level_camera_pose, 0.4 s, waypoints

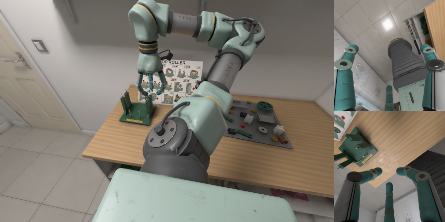R -59 288 441, -1 100 -1, 15 -1 -99, 38, tips 0 -27 146, 24 13 146, -24 13 146. L -424 150 -23, 0 100 0, 18 0 98, 142, tips 0 82 147, 71 -41 147, -71 -41 147. Base. Head -80 42. Camera 584, 0 67 74, 100 0 0
R485572360499600499515499401038t500500500i500500500m500500500 L394538244500600500518500598142t500500500i500500500m500500500 B500500500 E500500

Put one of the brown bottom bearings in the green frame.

R518591376500600500534500406039
